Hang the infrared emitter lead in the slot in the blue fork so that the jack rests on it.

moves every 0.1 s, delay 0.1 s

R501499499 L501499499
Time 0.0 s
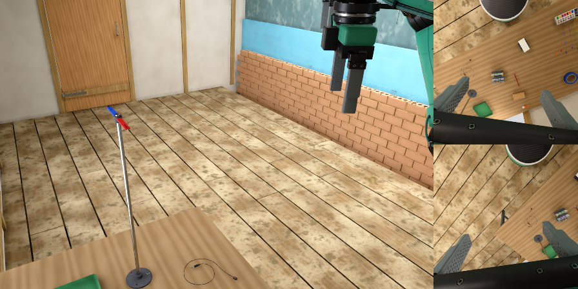C526 R577539512500600501488501401110e659526530 L554549396499600500487500401110e611520326

B500499501
B501495502
B502490505
B504485507
B505481510
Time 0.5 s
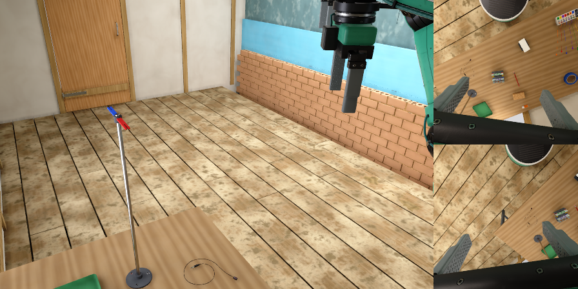C526 R576538513500600501489501401110e658526531 L554549397500600501488501401110e611520328

B506476512
B507472514
B508467517
B509462519
B511458521
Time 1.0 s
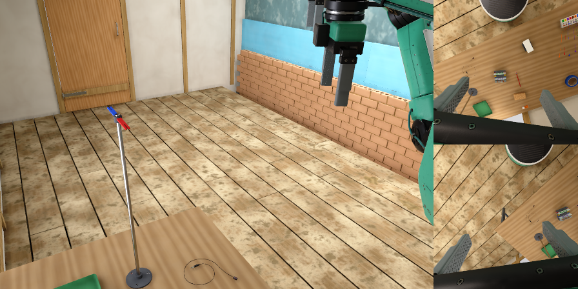C526 R569538522500600501494501400110e651526544 L553549406500600500493500400110e613520338

B512454523
R501500501 L501500501 B513451525
B514446527
B515443529
B516440531
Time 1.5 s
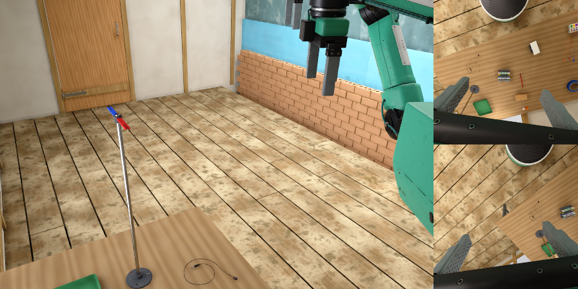C526 R555538538500600501503501400110e635526566 L550549421499600500502500400110e615520358

B516438532
B517435533
B518432534
B519431535
B519429536
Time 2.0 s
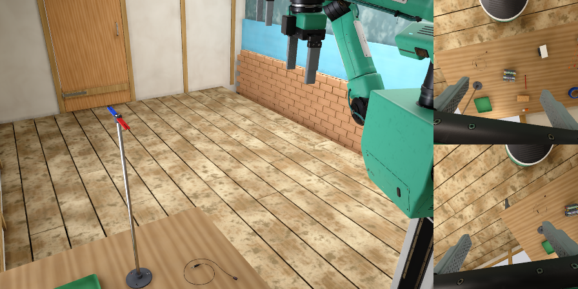C526 R535538557500600500515501401110e612526593 L544549440499600500514500401110e616520384

B520427537
B520425538
B520425539
B520425539
B521424538
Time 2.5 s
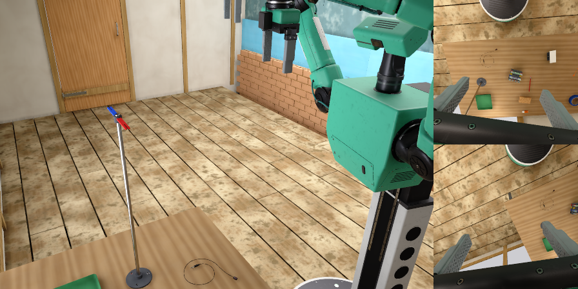C526 R509539575500600500528500404110e581526621 L534549460499600500527500404110e614520415

B521423538
B520424538
B520425539
B520427537
B520428537
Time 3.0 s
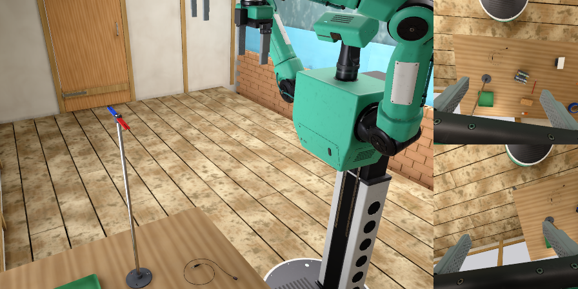C526 R480539591500600500541500409110e545526646 L520549480499600500541500409110e606520446

B519430536
B518432535
B517434533
B517436533
B516440531
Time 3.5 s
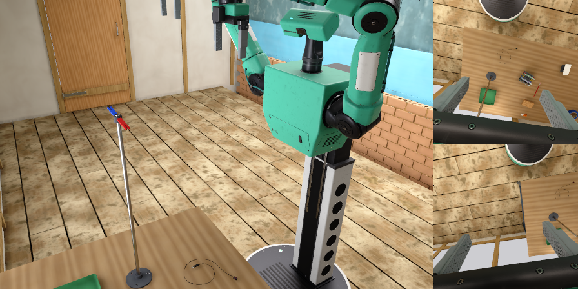C526 R453539600500600500553500415110e509526664 L507549496499600500552500414110e596520474

B515442529
B514446527
B513449526
B512453524
B511457522
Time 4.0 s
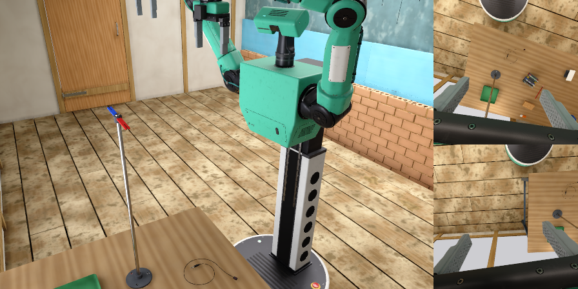C526 R430539606500600500561500421110e478526675 L494549507499600500560500420110e585520495

B510461520
B509465518
B508470515
B506475512
B505479510
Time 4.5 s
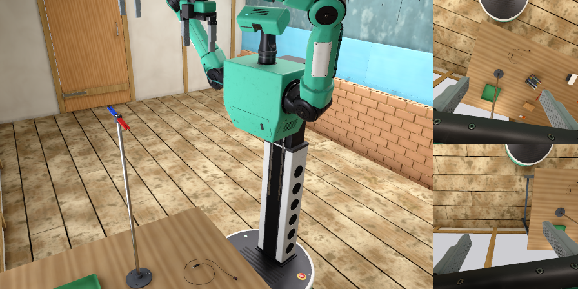C526 R414539608500600500566500425110e457526680 L485549514500600500565500424110e576520508

B504483509
B503489506
B501494503
hold
hold
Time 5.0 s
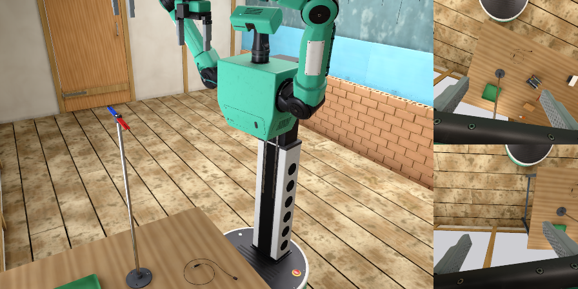C526 R409539608500600500568500426110e449526682 L482549516500600500567500426110e573520513

hold
hold
hold
hold
hold
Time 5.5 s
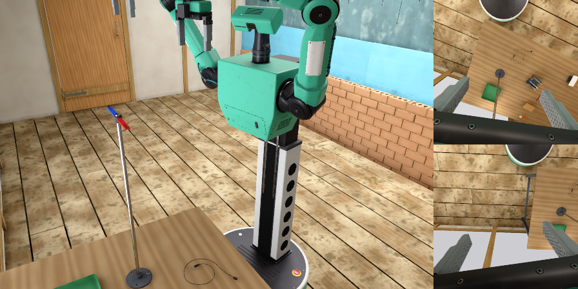C526 R410539608499600500568500426110e449526682 L482549516499600500567500426110e572520513

hold
L503509498e499506489
L502521495500501500500e499512479
L501534491e501514477
L500542489500502500500e503513480
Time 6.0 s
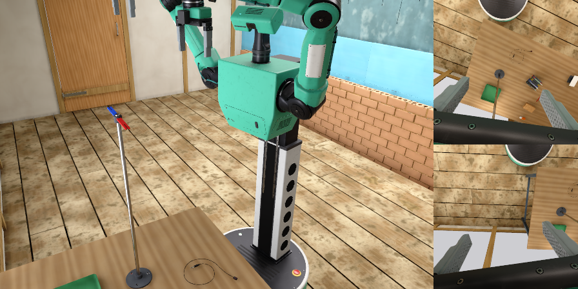C526 R410538609499600500568500426110e449526682 L482555515500600500566500425110e573522509

L501548488500502500500e502518474
L502551489500502501500e500523468
L502553489500502501500e500523471
L501554488500502500500e498519478
L501553488500502500500e497517482
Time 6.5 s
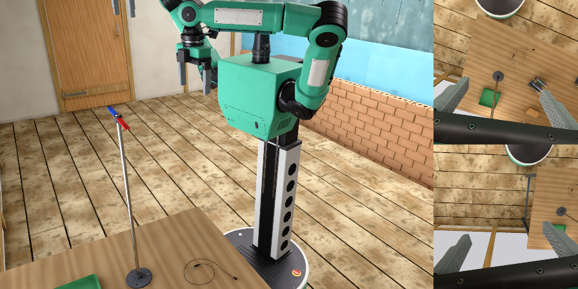C526 R410539608499600500568500426110e449526682 L482582508499600499564500423110e574531496

L500553489500502500500e496517482
L500554489500502500500e494518482
L501554489500502500500e493518484
L501553489501502501500e493519484
L501553489501502501500e492526479
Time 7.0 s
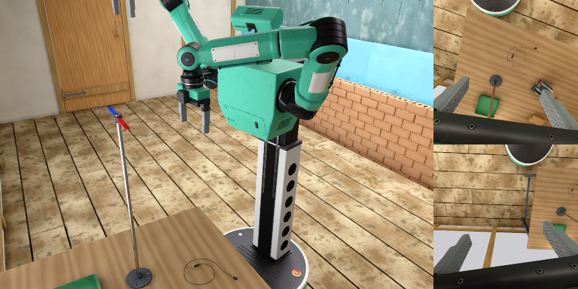C526 R410539608499600500568500426110e449526682 L481610502500600500561500421110e572540487

L501554489500502500500e490533476
L501555489500502500500e489531479
L500554490500502501500e488529483
L500553491500503501500e489534481
L501554491e489537482
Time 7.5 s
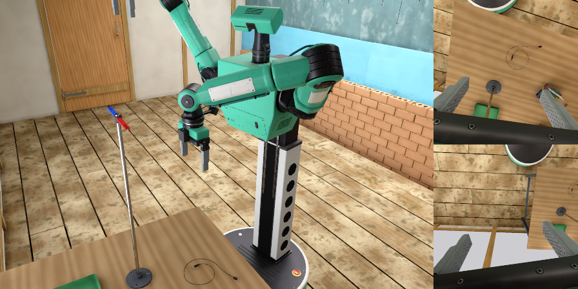C526 R410539608499600500568501426110e449526682 L481639496500600500558500418110e568554477

L501553490500502500500e488534485
L501553491499502500500e489539485
L500554491499502500460
L500555491500502501460
L500554492500502501460e491542489
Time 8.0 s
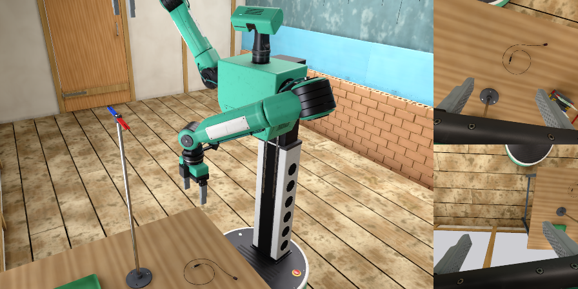C526 R410538608499600500568500426110e449526682 L480668490500600500555500416085e563573468

L501554493500502500460e492543490
L501555493500502500469e489539494
L501554494500502501500
L501554495500502501500e492541497
L500554495e493543498
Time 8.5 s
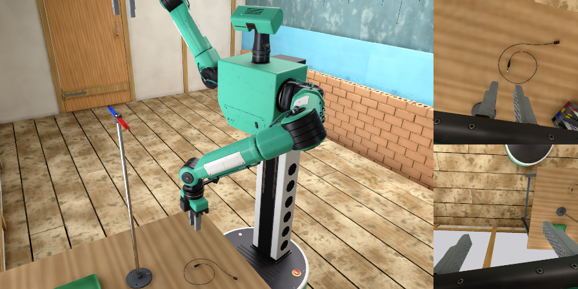C526 R410538608499600500568500426110e449526683 L480697486500600500552500414025e558593464

L501554496500502500500
L501549497
L501542499499502501500
L500530500
L500520501
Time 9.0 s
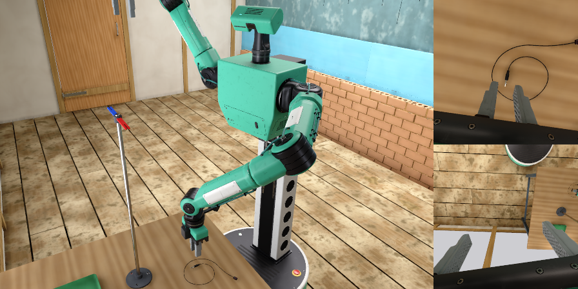C526 R410539608499600500568501426110e449526682 L480723485500600500549500413025e553612465

L501510500
hold
hold
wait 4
L502498501
hold
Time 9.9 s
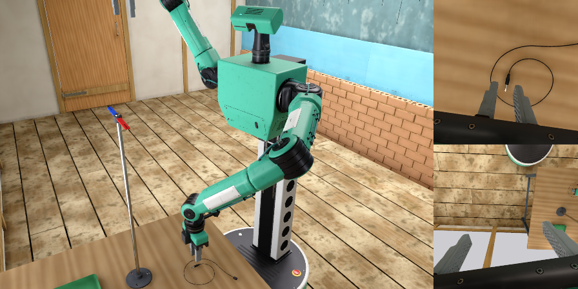C526 R410538608499600500568500426110e449526682 L480727484500600500549500413025e552616465

hold
hold
L499505498
L498511496
L498515497
L499515498
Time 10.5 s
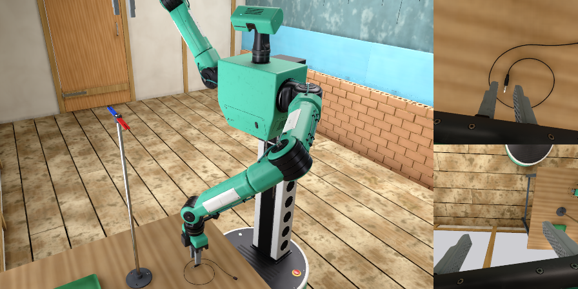C526 R410538608499600500568500426110e449526682 L479730483500600500549500413025e551617466

L500514500
L500510500
L501507500
L501505500
hold
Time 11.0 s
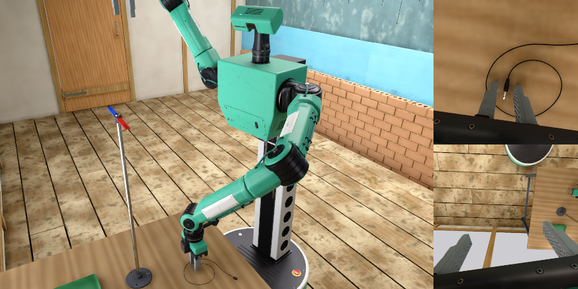C526 R410538608499600500568500426110e449526683 L479736483500600500549500413025e549622467

hold
hold
L501499501500500500476
hold
hold
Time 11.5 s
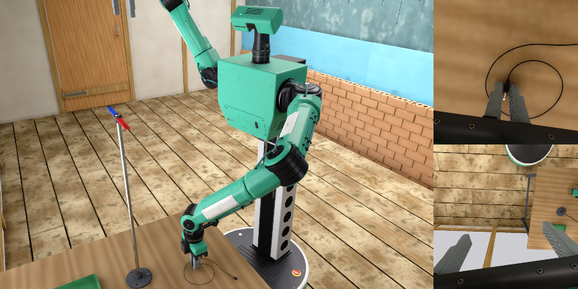C526 R410538608499600500568500426110e449526682 L479736483500600500549500413006e549622467

L501499500
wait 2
L501489500e499491499
L501477500499499500500
L500463499496498503500e511483494
L499455499493496505500e519483492
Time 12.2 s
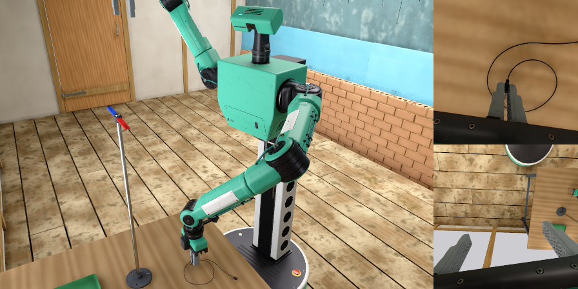C526 R410539608499600500568500426110e449526682 L479730483500600499549499413006e549618467

L498447498490494508500
L498444497488493509500
L497441497487493509500
L497442498486493508500
L496441498486492509500
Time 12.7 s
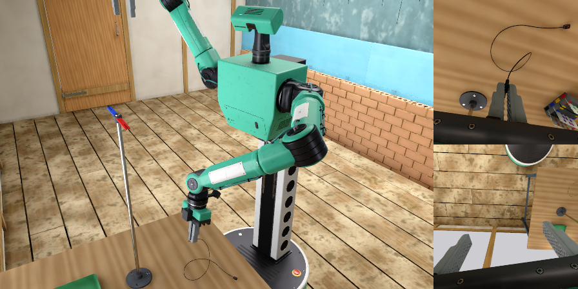C526 R410538608499600500568501426110e449526682 L478702482486597478559490420006e559605463

L496441498487492509500e504471502
L497441499487493509500e502468504
L497442500486493509500e500469505
L496442500486493509500
L495440500487492509500
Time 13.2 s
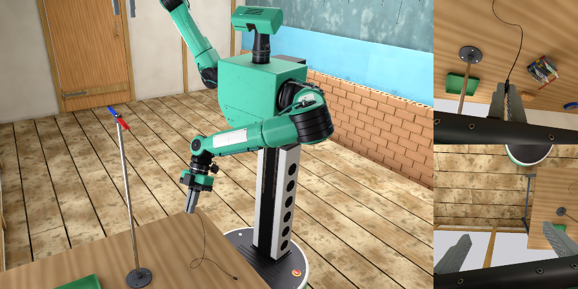C526 R410538608499600500568501426110e449526682 L476672481476585453572483432006e562588464

L494441500487492509500
L494440502486493509500
L493441503486493509500
L492440504486493509500e488470514
L491441504487492509500e485466518
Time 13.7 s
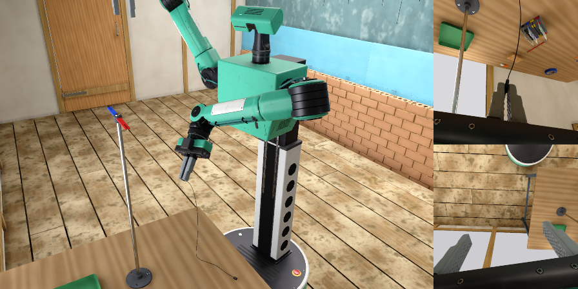C526 R410538608499600500568501426110e449526682 L472641482471566431583481447006e560574469

L490440506487492509500e484463522
L489441508486493509500e483466524
L487442510486493509500e481471524
L484444511486493509500e478474526
L481447514487493509500e475468534
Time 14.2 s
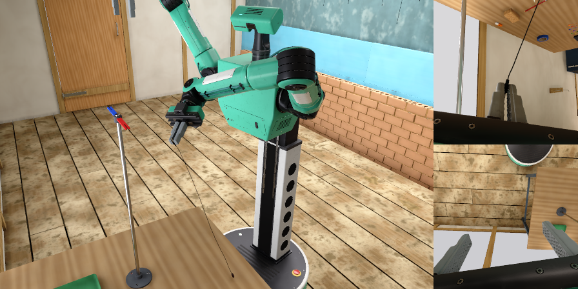C526 R410538608499600500568500426110e449526682 L465610486473543414592484463006e552557480

L477449518487493509500e472460547
L474452522486493509500e469458558
L470459526486493509500e464469560
L467466529487493509500e460480560
L467476528488494509500e460490557
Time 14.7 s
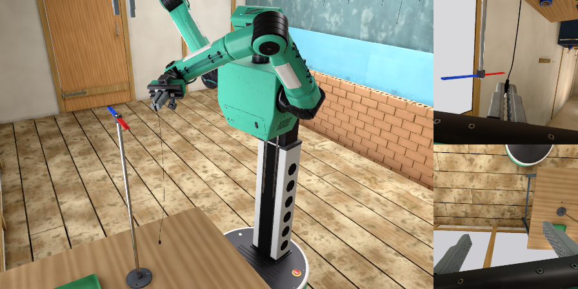C526 R410538609499600500568500426110e449526682 L451586497480516403597492478006e537538504

L470485524490495508500e464500547
L478492518492496505500e471507531
L486495513495497503500
L495498507497499502500
L500499502
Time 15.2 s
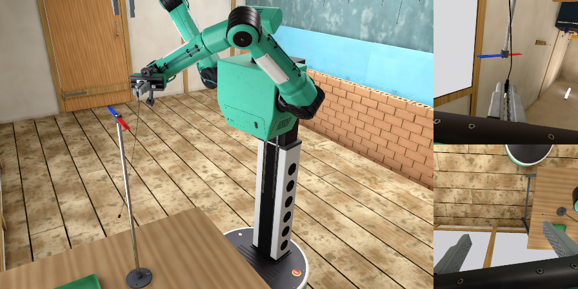C526 R409539608500600500568500426110e449526682 L438580507487501401599499487006e521537525

hold
hold
hold
hold
hold
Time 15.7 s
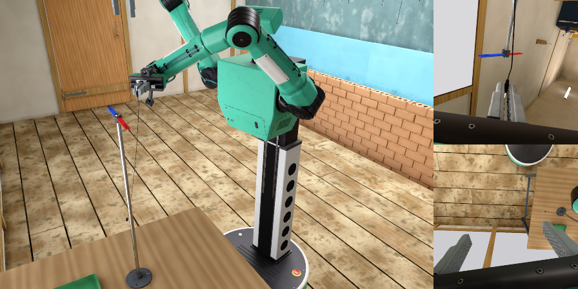C526 R410539608499600500568500426110e449526682 L438581507487500401599500487006e520538526

hold
L503499499
hold
hold
hold
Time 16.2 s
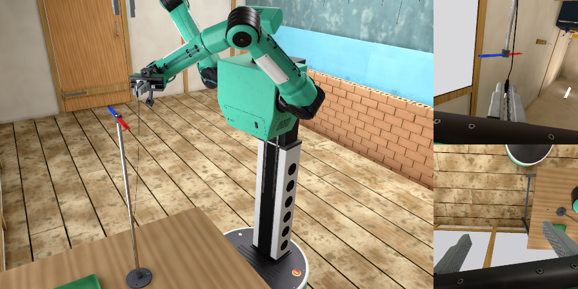C526 R410539608499600500568500426110e449526682 L438581507487500401599500487006e520538526

hold
hold
hold
hold
hold
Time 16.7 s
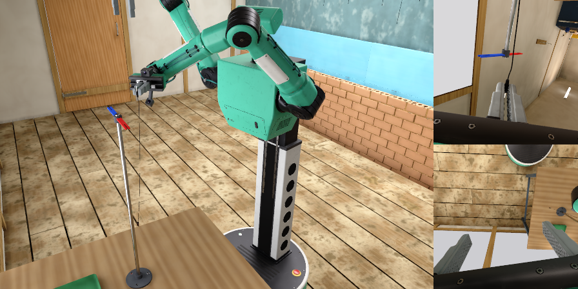C526 R410539608499600500568500426110e449526682 L438581507487500401599500487006e520538526

hold
hold
hold
hold
hold
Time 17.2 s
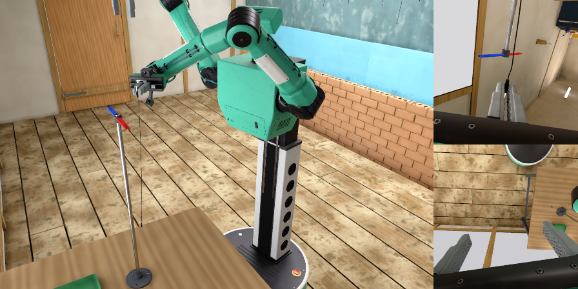C526 R410539608499600500568500426110e449526682 L438581507487500401599500487006e520538526

hold
hold
hold
hold
hold
